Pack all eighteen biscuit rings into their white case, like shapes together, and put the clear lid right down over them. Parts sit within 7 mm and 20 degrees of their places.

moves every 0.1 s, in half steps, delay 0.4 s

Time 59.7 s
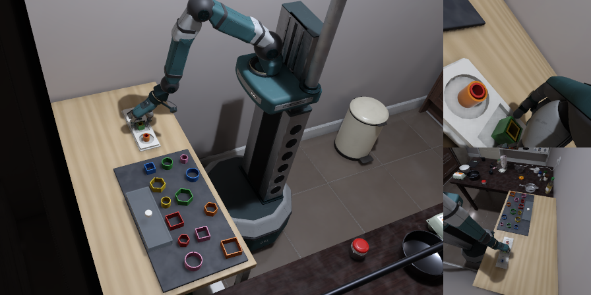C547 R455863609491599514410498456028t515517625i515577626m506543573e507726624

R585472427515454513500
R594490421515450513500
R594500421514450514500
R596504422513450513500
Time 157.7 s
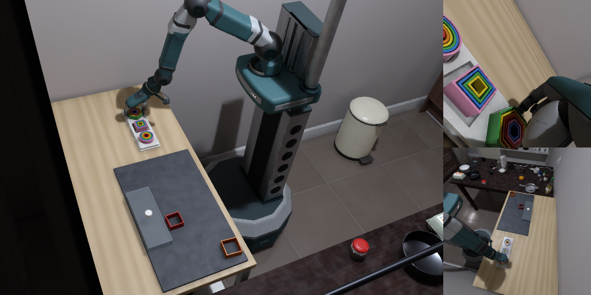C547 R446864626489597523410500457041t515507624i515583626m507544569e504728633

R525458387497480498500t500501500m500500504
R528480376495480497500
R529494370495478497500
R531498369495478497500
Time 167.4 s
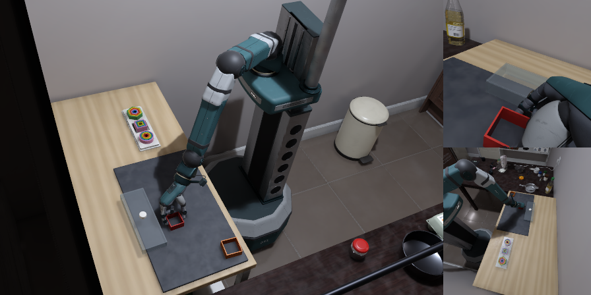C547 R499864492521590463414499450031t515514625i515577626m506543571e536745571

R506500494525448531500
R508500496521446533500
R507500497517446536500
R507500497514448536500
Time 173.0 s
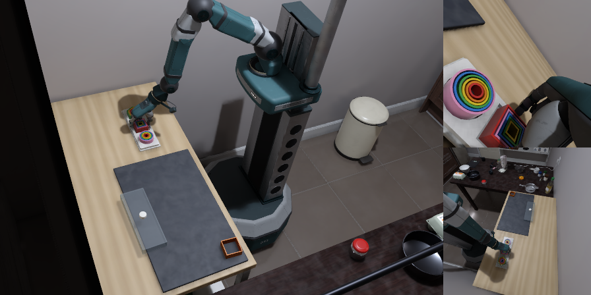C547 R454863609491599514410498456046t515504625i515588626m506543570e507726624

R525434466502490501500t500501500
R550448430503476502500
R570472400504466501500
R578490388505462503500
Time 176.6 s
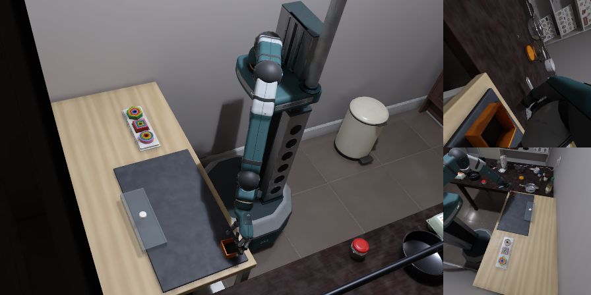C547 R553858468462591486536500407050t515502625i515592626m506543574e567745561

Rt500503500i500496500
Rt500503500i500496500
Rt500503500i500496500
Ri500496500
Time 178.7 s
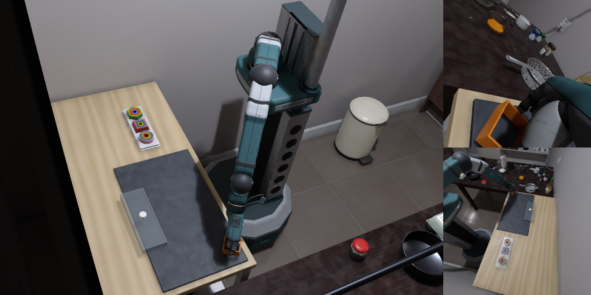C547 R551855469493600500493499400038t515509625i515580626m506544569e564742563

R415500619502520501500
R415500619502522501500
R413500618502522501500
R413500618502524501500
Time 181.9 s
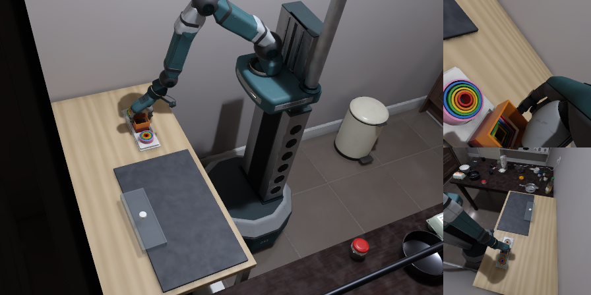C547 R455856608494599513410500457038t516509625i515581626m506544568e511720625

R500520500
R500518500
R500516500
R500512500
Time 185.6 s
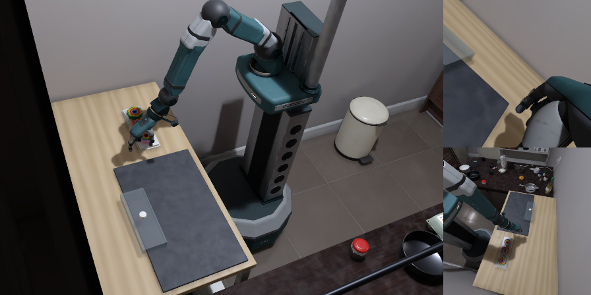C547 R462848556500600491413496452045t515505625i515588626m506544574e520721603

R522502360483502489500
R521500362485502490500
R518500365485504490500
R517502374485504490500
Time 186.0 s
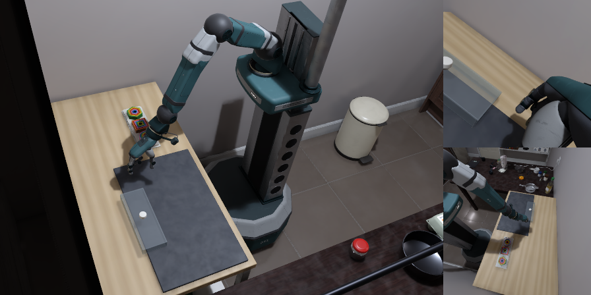C547 R466848528507598480412497452045t515506625i515588626m506544574e524728591

R515512399488504492500
R510522427492502494500
R505518460495502497500
hold
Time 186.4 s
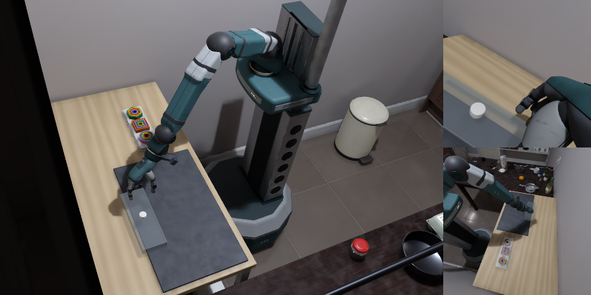C547 R470849500514595471411499455045t515506625i515588626m506544574e527739581

hold
hold
R499514502t500504500i500497500
R499526502
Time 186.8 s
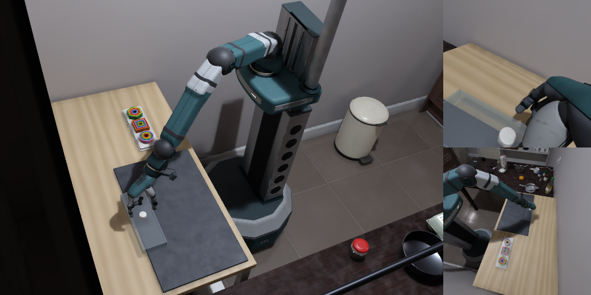C547 R471852490517593467410501456045t515506625i515588626m506544574e528747577

R499530502
R500524500497502501500t500503500i500497500
R500516500t500503500i500497500
R500508500500500500500t500503500i500497500
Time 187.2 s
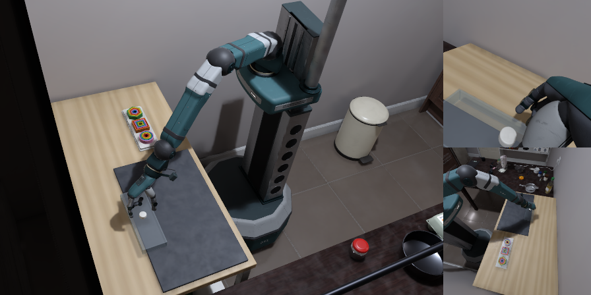C547 R471855490517593467410500456041t515509625i515586626m506544574e527748576

Rt500503500i500496500
Rt500503500i500496500
Rt500503500i500496500
Rt500503500i500495500
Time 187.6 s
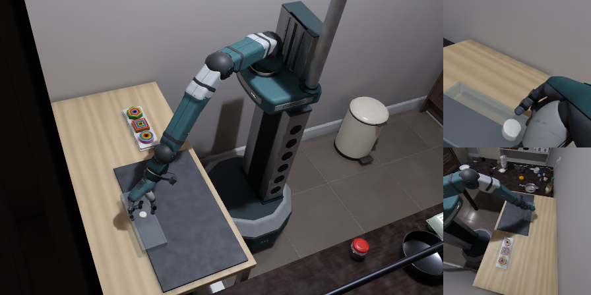C547 R471858490516593466410500456037t516511625i515583626m506544574e527751576

Rt500504500i500495500
Rt500504500i500494500
Rt500504500i500494500
Rt500504500i500493500
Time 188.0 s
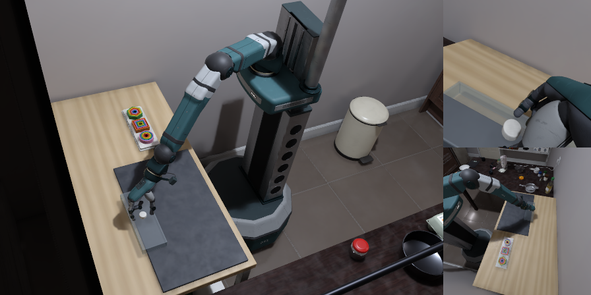C547 R471858490517593466410500456031t515514625i515578626m506544574e527751576

Rt500504500i500493500
Rt500505500i500493500
Rt500505500i500493500
Rt500505500i500493500
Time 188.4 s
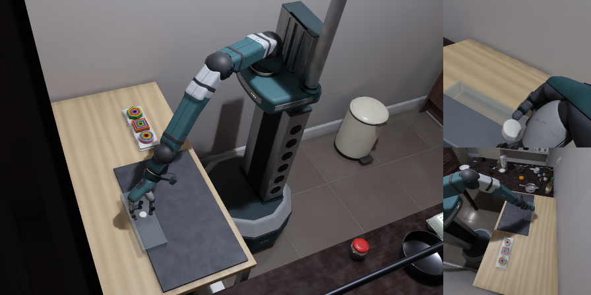C547 R471858490517593466410500456023t516519625i516571626m506544574e527751576

Rt500505500i500498499
Rt500502500
Rt500505499i501492498m500500499
R499498502t500510498i502487497m500500497
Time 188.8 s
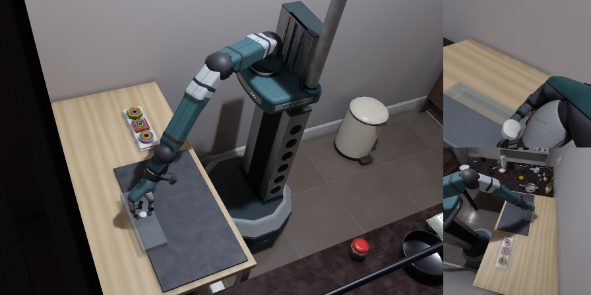C547 R471858490516593466410500456014t516524625i516563626m506544574e527751576

R501494503502498501500t500513496i502483495
R504494505512486508500i502485495m500500497
R510494507522472515500t501515496i502485495m500500497
R513496509528460519500m500500497
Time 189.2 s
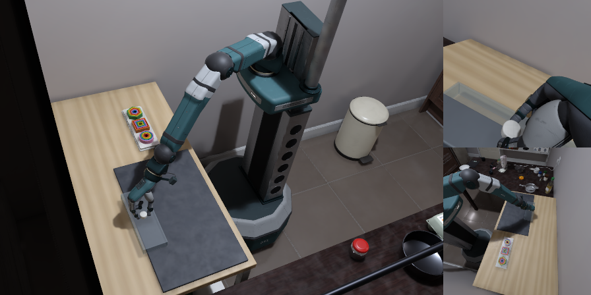C547 R471857490517593466410500456012t516525625i516562626m506544573e527751576

R517496511530454523500m500500497
R519498515528450526500
R520498516527446528500i502486496m500500497
R520498516525446531500
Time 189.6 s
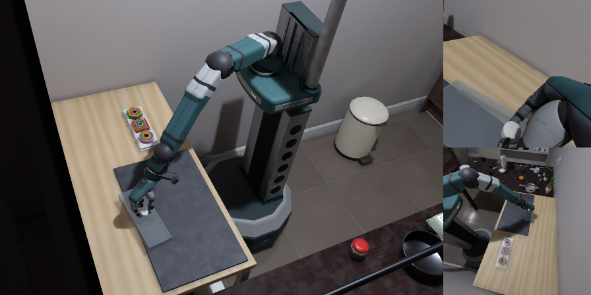C547 R472857492513597481419499441012t515525624i516560625m506544570e527750576

R521500519521446533500
R523500520518448534500m500500497
R521500519514450536500
R521502519513454535500
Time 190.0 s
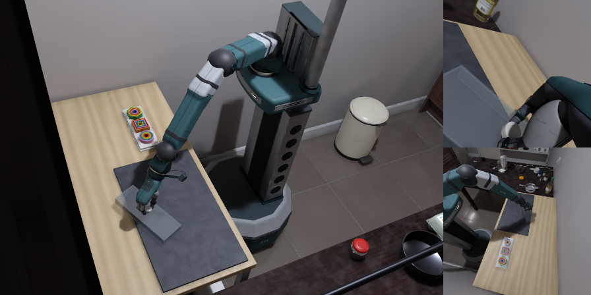C547 R476857496496600502446499416012t516525624i515560626m506544566e529746576

R517496518509464530500
R507472512501492506500
R496444509495522482500
R485432529493538471500
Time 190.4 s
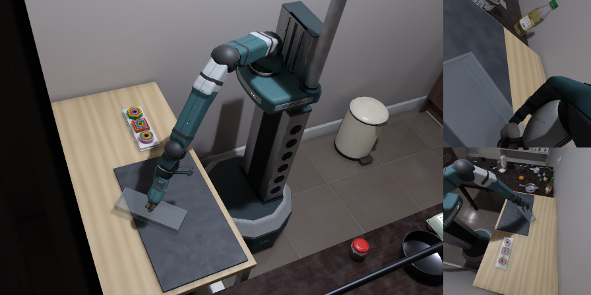C547 R479857500469595506479500402012t516525624i515560626m506544564e532742576

R480440561493542474500
R473462598495536482500
R468482623498528492500
R464496635501522498500
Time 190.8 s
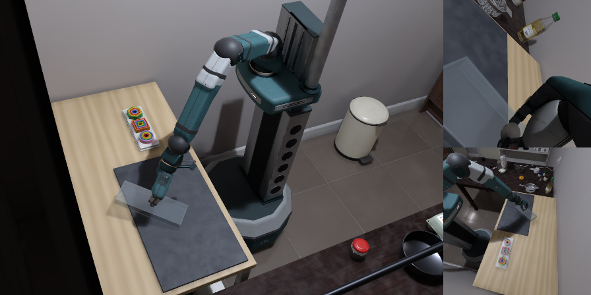C547 R479848504475596507472499404012t516526624i515560626m506544564e533734579

R465498638500522500500
R464500640500524500500
R464500640503524499500
R464500640503524499500
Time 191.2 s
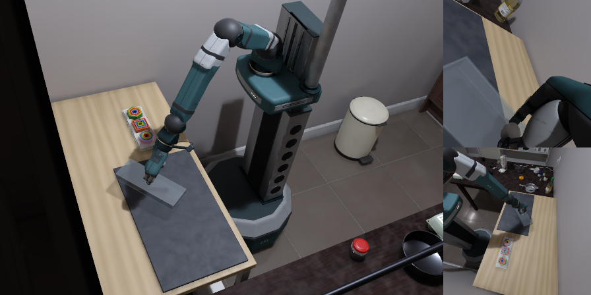C547 R474843526484598509452500412012t515526624i515560626m506544564e530722590

R462500639502526501500
R463500641502528501500
R463500641503528499500
R463500641503530499500
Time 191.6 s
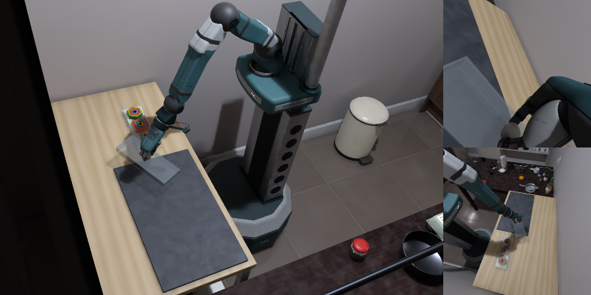C547 R468843554486598511438500421012t515526624i515560626m506544564e526716601

R463502641502530501500
R463508637502530501500
R467516627502528501500
R475534599502522501500
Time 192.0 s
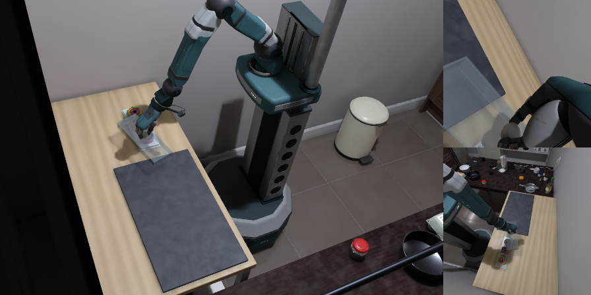C547 R461843581489598514424500435012t515526624i515560626m506544564e522712614

R483546565502514501500
R490536532
R495514514
hold
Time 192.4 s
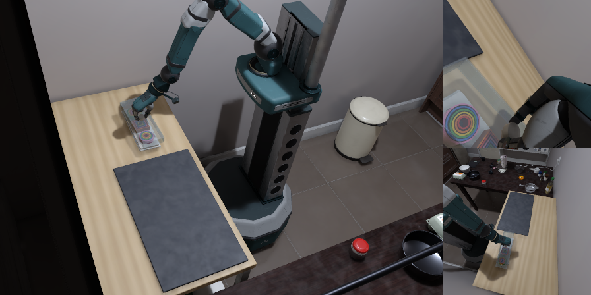C547 R455847605491598515413500450012t515526624i515560626m506544564e517713624

hold
hold
hold
R502500497499502502500
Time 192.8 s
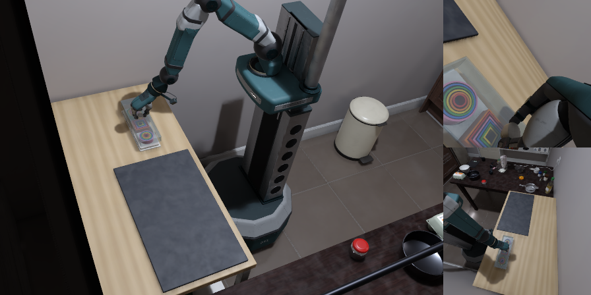C547 R454851609491598516412500453012t515526624i515560626m506544564e513717625

R503502492495502504500
R503506492
R502508497
R500512500
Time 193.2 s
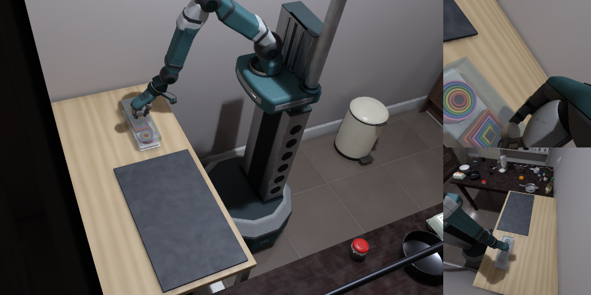C547 R454851609491598516412499453012t515526624i515560626m506544564e513717625

R500516500
R499518502
R499518502
R498512503500502500500
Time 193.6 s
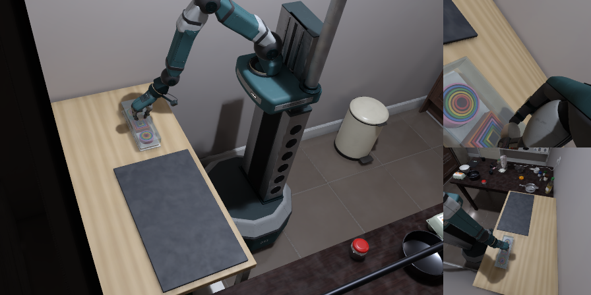C547 R455853608489598514411497454012t515526624i515560626m506544564e512718624

R499508502
R499504502
hold
hold
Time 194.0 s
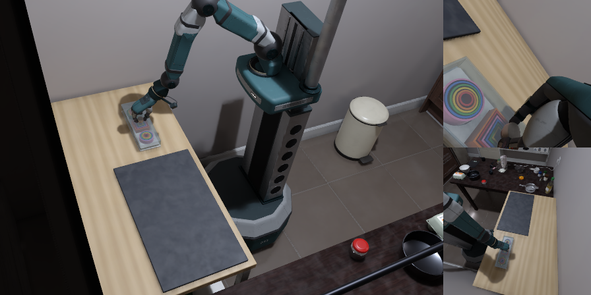C547 R454857608490598514411497454012t515526624i515560626m506544564e510721624

hold
R500500500t501508499i501493498
R500502500t499500500i500499500
Rt500498500i500502500
R502496501t500496500i499504500
R503464502t500490500i499514499m500500502
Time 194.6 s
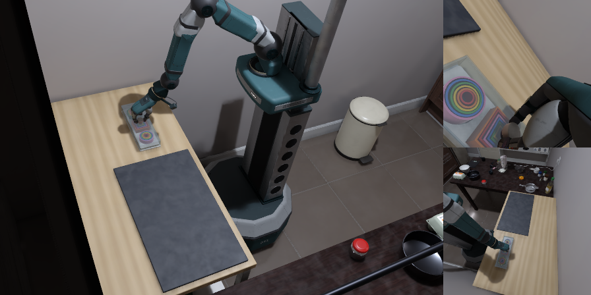C547 R454857608490598514411497454012t515525624i515560626m506544564e510722624

R509428504498502499500i500515499m500499505
R530404508494508498500t500497499i500510499m500499504
R550404515489514495500t500502500i500502500m500499507
R554420517490516493500i500499500m500500506
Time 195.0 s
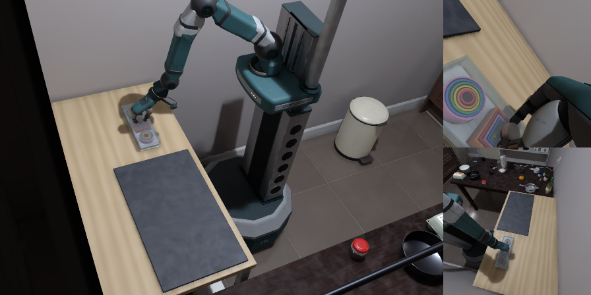C547 R454855608490598514411497454019t515521625i515566626m506544564e511720624

R547442517491514492500t500502500
R528470509m500501503
R509490504498504499500
Rm500500501
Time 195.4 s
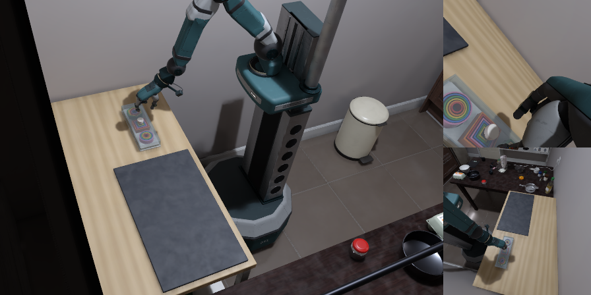C547 R463837610493599509408497462026t515518625i515575625m506543571e526704629

hold
hold
hold
hold
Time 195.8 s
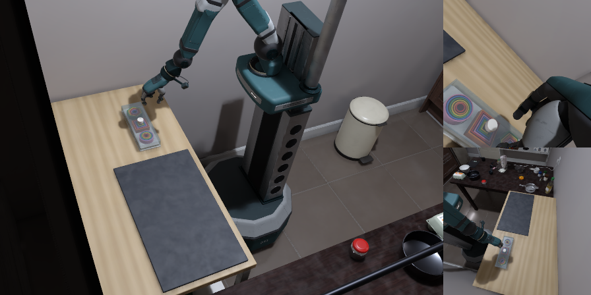C547 R466833612495600507406497465025t515519624i515575625m506544574e530701630

hold
hold
hold
hold
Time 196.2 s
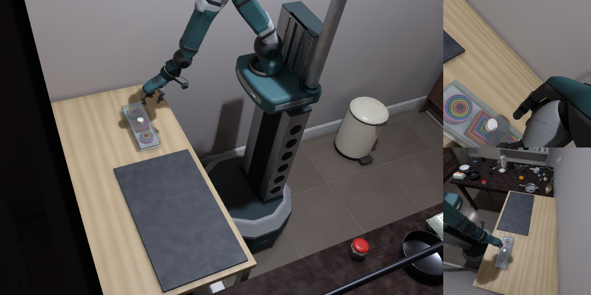C547 R466833612495600507406498465025t515519624i515575625m506543574e530701630

hold
hold
hold
hold
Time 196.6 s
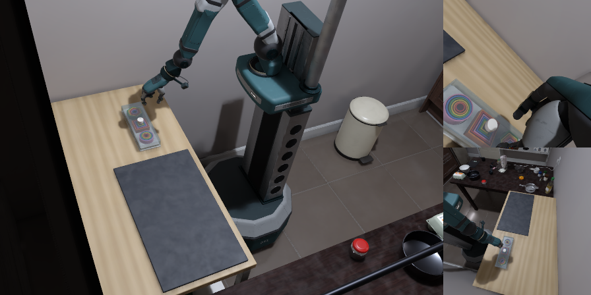C547 R466833612495600507406498465025t515519624i515575625m506543574e530701630

done
